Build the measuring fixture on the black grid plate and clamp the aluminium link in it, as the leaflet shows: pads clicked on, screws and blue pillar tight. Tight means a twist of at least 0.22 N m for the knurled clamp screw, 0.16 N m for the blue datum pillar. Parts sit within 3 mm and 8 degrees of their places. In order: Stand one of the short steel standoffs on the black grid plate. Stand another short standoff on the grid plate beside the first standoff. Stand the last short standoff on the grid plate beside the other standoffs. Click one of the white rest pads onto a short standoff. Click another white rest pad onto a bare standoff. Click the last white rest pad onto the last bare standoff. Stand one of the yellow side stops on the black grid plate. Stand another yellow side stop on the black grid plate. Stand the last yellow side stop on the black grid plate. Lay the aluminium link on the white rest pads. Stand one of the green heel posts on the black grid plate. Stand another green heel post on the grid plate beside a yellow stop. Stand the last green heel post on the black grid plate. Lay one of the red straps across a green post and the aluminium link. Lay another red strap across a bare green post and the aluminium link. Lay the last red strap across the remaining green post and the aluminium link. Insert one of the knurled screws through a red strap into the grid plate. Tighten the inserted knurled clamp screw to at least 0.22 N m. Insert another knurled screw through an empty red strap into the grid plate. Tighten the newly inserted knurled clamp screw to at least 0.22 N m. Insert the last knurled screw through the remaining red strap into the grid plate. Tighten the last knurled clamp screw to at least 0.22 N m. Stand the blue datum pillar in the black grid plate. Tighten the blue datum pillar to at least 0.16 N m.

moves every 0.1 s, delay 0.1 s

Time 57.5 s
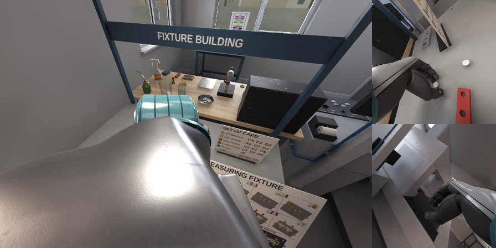C546 R632571183556583510581443515026t515526625i524567625m506567626e552580119 L528680393500600500400500502027t515474624i523432625m506432625e483591343 E580546

Lt500494500i500505500m500505500
hold
Lt500494500i500506500m500505500
Lt500495500i500506500m500505500
Lt500495500i500506500m500505500
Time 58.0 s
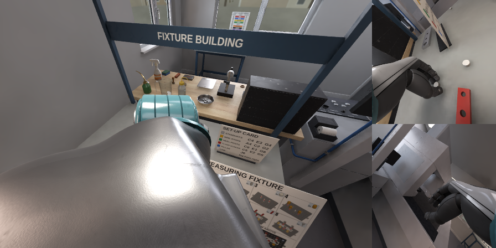C546 R632571183556582510581443515026t515526625i524567625m506567626e552580119 L528680393500600500400500502016t515469625i524438626m506438625e483591343 E580546

Lt500495500i500506500m500505500
Lt500499500i500506500m500501500
Li500506499
Lt500495499i500502499m500503499
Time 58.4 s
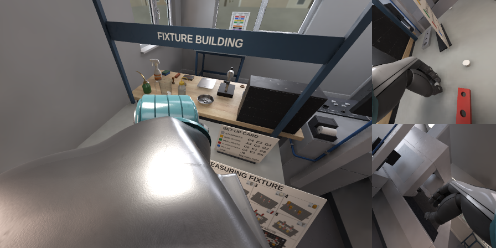C546 R632571183556582510581443515026t515526625i524567625m506567626e552580119 L528680393500600500400500502010t515467625i524445626m506440626e483591343 E580546

Lt500491498i499501499m500505498
L500495501
L500486501i499502499
L494479499
